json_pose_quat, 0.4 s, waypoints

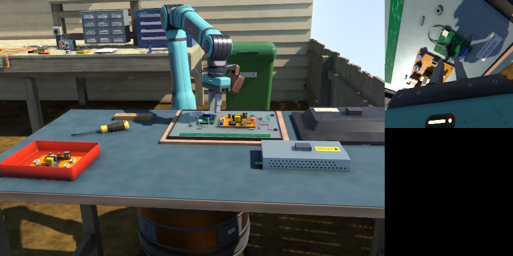R 423 152 912, 5 -7 -100, -77 -64 0, 25. Base. Camera 1706 240 1296, -93 -12 -33, -12 99 -4
{"arm": {"position": [0.423, 0.152, 0.912], "rotation": [0.020, 0.906, -0.422, 0.039], "gripper": 0.025}, "base": [0.000, 0.000, 0.000]}

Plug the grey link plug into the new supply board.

{"arm": {"position": [0.423, 0.152, 0.896], "rotation": [0.020, 0.905, -0.424, 0.039]}}
